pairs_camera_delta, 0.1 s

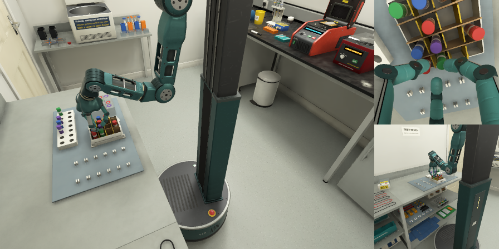R -384 4 925, 0 76 65, 91 26 -31, 25, tips 0 -21 152, 18 10 152, -18 10 153. Base. Camera 705, 0 -76 -65

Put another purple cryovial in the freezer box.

position x=-44 y=-5 z=+3 rotation rx=+0.4 ry=+0.2 rz=+0.5 grip=+1 thumb thumb_x=+0 thumb_y=+0 thumb_z=+0 index index_x=+0 index_y=-1 index_z=+0 middle middle_x=+0 middle_y=+0 middle_z=+0 | base forward=+0 left=+0 turn_left=+0.0
